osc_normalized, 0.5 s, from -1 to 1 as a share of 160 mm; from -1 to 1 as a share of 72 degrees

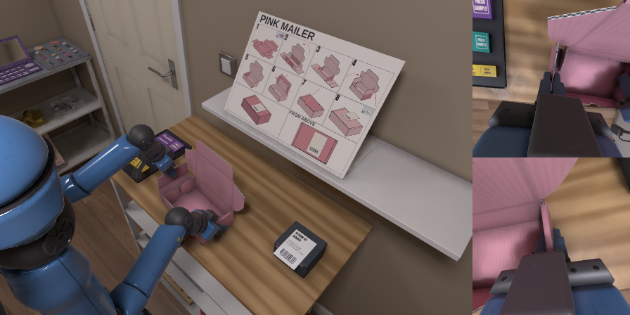R 505 -111 874, 64 -6 -77, -8 -100 1, 13. L 501 128 966, 34 1 -94, -8 -100 -4, 8. Base. Camera 86 -591 1808, 52 50 -70, 69 -72 0

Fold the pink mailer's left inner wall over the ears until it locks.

[0.000, 0.000, 0.000, 0.000, 0.000, 0.000, 1.00, 0.013, 0.162, -0.084, -0.220, 0.020, -0.002, -0.90, 0.000, 0.000, 0.000]
